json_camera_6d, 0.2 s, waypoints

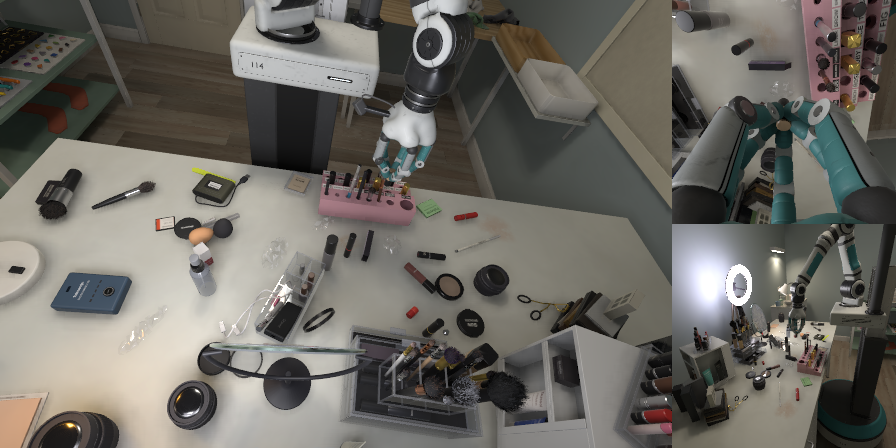R 119 -111 646, -15 64 75, 92 -20 35, 9, tips 0 -13 146, 12 -4 147, 8 10 147, -7 10 147, -12 -4 147. Base. Camera 661, 14 -59 -80
{"arm": {"position": [0.119, -0.111, 0.646], "rotation": [-0.372, -0.745, 0.554, 0.915, -0.195, 0.353], "gripper": 0.009, "thumb": [0.000, -0.013, 0.146], "index": [0.012, -0.004, 0.147], "middle": [0.008, 0.010, 0.147], "ring": [-0.007, 0.010, 0.147], "little": [-0.012, -0.004, 0.147]}, "base": [0.000, 0.000, 0.000]}

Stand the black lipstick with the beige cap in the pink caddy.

{"arm": {"position": [0.162, -0.139, 0.680], "rotation": [-0.445, -0.745, 0.497, 0.884, -0.279, 0.374], "gripper": 0.000, "thumb": [0.000, -0.003, 0.140], "index": [-0.003, 0.000, 0.138], "middle": [-0.001, -0.005, 0.137], "ring": [0.001, -0.003, 0.138], "little": [0.002, 0.003, 0.138]}, "base": [0.000, 0.000, 0.000]}
